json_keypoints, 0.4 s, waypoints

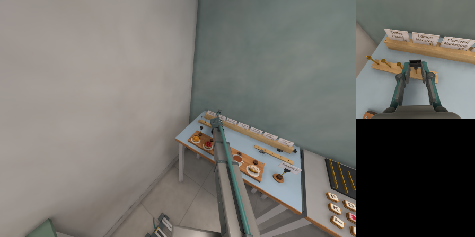R 912 -56 102, 79 -22 -57, -27 -96 -1, 25. Base. Camera 40 181 795, 78 10 -62, 13 -99 0
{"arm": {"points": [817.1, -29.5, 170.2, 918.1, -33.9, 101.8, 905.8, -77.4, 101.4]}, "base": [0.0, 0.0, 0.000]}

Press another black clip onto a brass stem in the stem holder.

{"arm": {"points": [819.5, -29.6, 154.9, 917.1, -46.1, 86.3, 911.5, -65.7, 86.2]}, "base": [-0.1, -0.1, 0.000]}
